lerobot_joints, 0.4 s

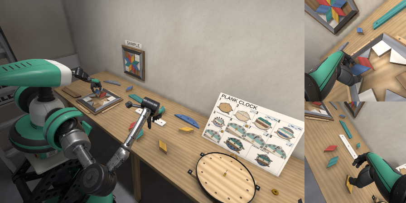R joints 116 106 -76 114 110 -82 -18, 395 -426 181, -1 0 -100, 87 49 -1, 40, tips 15 19 124, 24 74 126, 6 74 125, -10 41 66, -21 39 60. L joints 102 77 -83 129 64 -72 55, 494 245 70, 0 0 -100, -100 0 0, 21, tips 15 -22 124, 15 -71 125, 6 -44 63, -10 -42 56, -22 -41 51. Torso joints 173. Base. Camera -97 -832 764, 64 52 -57, 64 -77 2
{"right_j1.pos": 115.9, "right_j2.pos": 105.8, "right_j3.pos": -75.7, "right_j4.pos": 114.1, "right_j5.pos": 110.0, "right_j6.pos": -81.6, "right_j7.pos": -17.6, "right_grip.pos": 41, "right_thumb_x.pos": 15.4, "right_thumb_y.pos": 19.4, "right_thumb_z.pos": 124.5, "right_index_x.pos": 24.0, "right_index_y.pos": 74.3, "right_index_z.pos": 125.6, "right_middle_x.pos": 5.9, "right_middle_y.pos": 74.1, "right_middle_z.pos": 125.2, "right_ring_x.pos": -10.1, "right_ring_y.pos": 40.7, "right_ring_z.pos": 66.0, "right_little_x.pos": -21.3, "right_little_y.pos": 38.7, "right_little_z.pos": 59.6, "left_j1.pos": 101.6, "left_j2.pos": 77.2, "left_j3.pos": -83.0, "left_j4.pos": 129.1, "left_j5.pos": 63.9, "left_j6.pos": -72.5, "left_j7.pos": 55.2, "left_grip.pos": 22, "left_thumb_x.pos": 15.1, "left_thumb_y.pos": -21.8, "left_thumb_z.pos": 124.2, "left_index_x.pos": 15.2, "left_index_y.pos": -70.7, "left_index_z.pos": 125.5, "left_middle_x.pos": 6.4, "left_middle_y.pos": -44.3, "left_middle_z.pos": 62.8, "left_ring_x.pos": -9.7, "left_ring_y.pos": -42.5, "left_ring_z.pos": 55.9, "left_little_x.pos": -21.7, "left_little_y.pos": -41.4, "left_little_z.pos": 51.4, "t1.pos": 172.7, "forward.pos": 0.0, "left.pos": 0.0, "turn_left.pos": 0.0}

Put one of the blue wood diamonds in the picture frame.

{"right_j1.pos": 115.9, "right_j2.pos": 105.9, "right_j3.pos": -75.7, "right_j4.pos": 114.1, "right_j5.pos": 110.0, "right_j6.pos": -81.6, "right_j7.pos": -17.6, "right_grip.pos": 41, "right_thumb_x.pos": 15.5, "right_thumb_y.pos": 19.3, "right_thumb_z.pos": 124.5, "right_index_x.pos": 24.0, "right_index_y.pos": 73.7, "right_index_z.pos": 125.6, "right_middle_x.pos": 5.9, "right_middle_y.pos": 74.0, "right_middle_z.pos": 125.2, "right_ring_x.pos": -10.1, "right_ring_y.pos": 40.7, "right_ring_z.pos": 66.0, "right_little_x.pos": -21.0, "right_little_y.pos": 38.8, "right_little_z.pos": 59.7, "left_j1.pos": 100.3, "left_j2.pos": 77.8, "left_j3.pos": -83.7, "left_j4.pos": 129.9, "left_j5.pos": 61.9, "left_j6.pos": -71.0, "left_j7.pos": 56.2, "left_grip.pos": 6, "left_thumb_x.pos": 16.0, "left_thumb_y.pos": -33.5, "left_thumb_z.pos": 122.0, "left_index_x.pos": 17.0, "left_index_y.pos": -60.0, "left_index_z.pos": 123.6, "left_middle_x.pos": 6.4, "left_middle_y.pos": -44.3, "left_middle_z.pos": 62.7, "left_ring_x.pos": -9.8, "left_ring_y.pos": -42.6, "left_ring_z.pos": 55.5, "left_little_x.pos": -21.2, "left_little_y.pos": -41.0, "left_little_z.pos": 51.7, "t1.pos": 172.7, "forward.pos": 0.0, "left.pos": 0.0, "turn_left.pos": 0.0}
